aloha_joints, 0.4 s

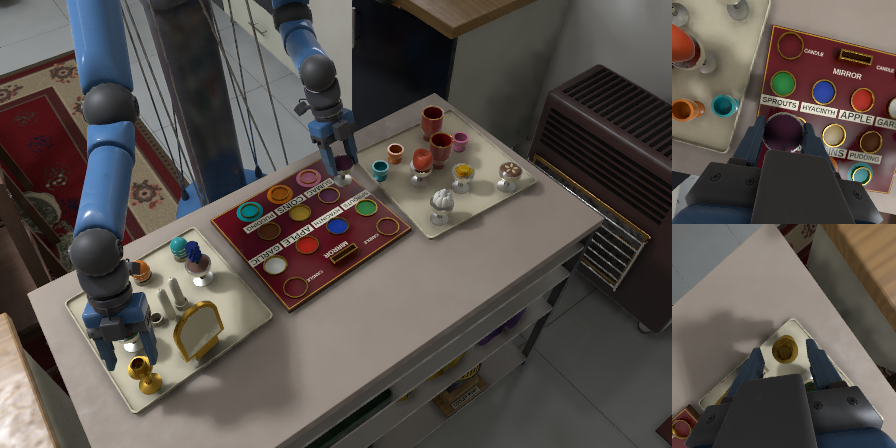R joints 30 36 55 0 -71 0, 634 -533 120, 30 -17 -94, -50 -87 0, 61. L joints -25 2 105 -9 -88 25, 484 63 112, 34 1 -94, 2 -100 0, 51. Torso joints 716. Base. Camera 1229 -521 1029, -51 38 -77, 62 78 -2
[-0.439, 0.027, 1.827, -0.153, -1.542, 0.439, 0.55, 0.520, 0.630, 0.966, -0.002, -1.247, 0.005, 0.65, 0.716, 0.000, 0.000, 0.000]

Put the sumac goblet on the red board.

[-0.527, 0.022, 1.775, -0.171, -1.487, 0.511, 0.50, 0.520, 0.630, 0.966, -0.001, -1.247, 0.004, 0.65, 0.716, 0.000, 0.000, 0.000]
